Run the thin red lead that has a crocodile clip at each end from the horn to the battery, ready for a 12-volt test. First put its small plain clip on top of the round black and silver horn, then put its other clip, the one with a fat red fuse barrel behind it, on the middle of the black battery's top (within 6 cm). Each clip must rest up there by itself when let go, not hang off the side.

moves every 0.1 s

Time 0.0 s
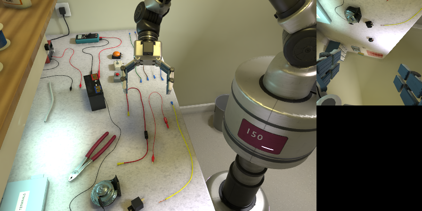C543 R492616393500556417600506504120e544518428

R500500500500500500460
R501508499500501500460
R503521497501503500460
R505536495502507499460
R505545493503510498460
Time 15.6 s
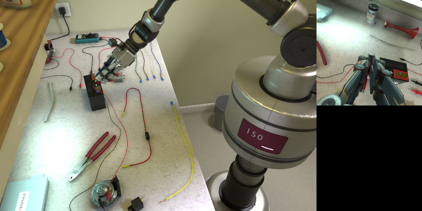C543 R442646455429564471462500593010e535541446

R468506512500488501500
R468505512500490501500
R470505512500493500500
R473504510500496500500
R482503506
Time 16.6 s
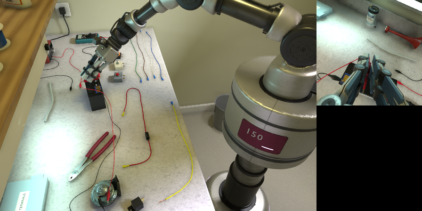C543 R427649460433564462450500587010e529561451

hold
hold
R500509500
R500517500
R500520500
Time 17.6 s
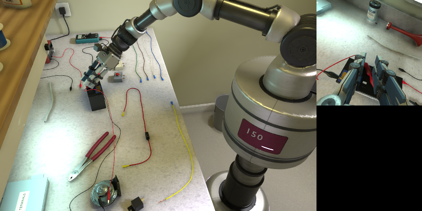C543 R427656460433564462450500587023e528567452

R500500500
hold
hold
R500499500
R501490500
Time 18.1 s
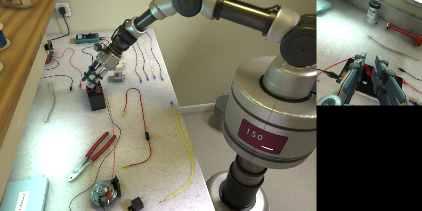C543 R427656460433564462450500587023e528567452

R501480501500500500540
R502467504500500500540
R505461507500500499540
R508455512500500499540
R512456515500500500540
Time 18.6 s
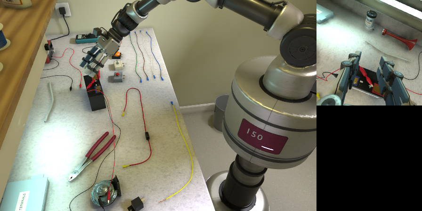C543 R429638464433564462450500587050e531555452

R512461517500500500540
R511471515500500500540
R506484509500500500538
R502494504
hold
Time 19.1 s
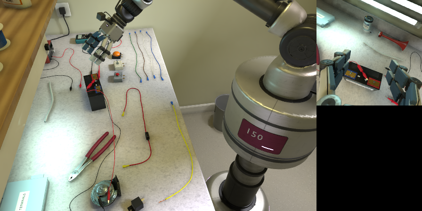C543 R433628469433564462451500587094e536547453

hold
R500500500
hold
hold
hold
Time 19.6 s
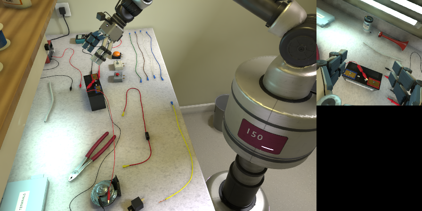C543 R433628469433564462451500587101e536547453

hold
hold
hold
hold
hold
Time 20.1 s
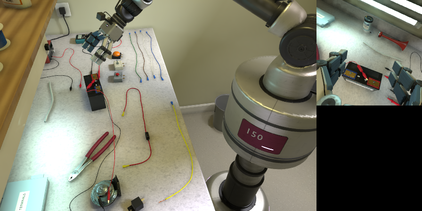C543 R433628469433564462451500587101e536547453

done
